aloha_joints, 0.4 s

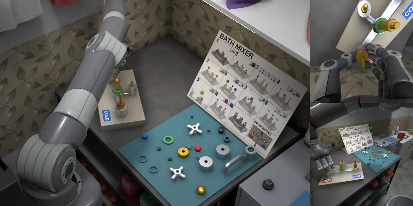R joints -26 77 42 41 -66 89 -154, 622 485 98, -7 0 -100, -100 -2 7, 35, tips 0 -28 176, 30 20 178, 0 30 179, -30 21 178. Torso joints 878. Base. Camera -219 -719 1343, 47 53 -71, 75 -66 0
[-0.461, 1.352, 0.728, 0.710, -1.153, 1.548, -2.694, 0.23, 0.000, -0.028, 0.176, 0.030, 0.020, 0.178, 0.000, 0.030, 0.179, -0.030, 0.021, 0.178, 0.878, 0.000, 0.000, 0.000]

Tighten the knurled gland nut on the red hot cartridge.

[-0.440, 1.345, 0.754, 0.745, -1.164, 1.525, -2.495, 0.11, 0.000, 0.001, 0.163, 0.030, 0.009, 0.173, 0.000, 0.007, 0.172, -0.030, 0.010, 0.173, 0.878, 0.000, 0.000, 0.000]
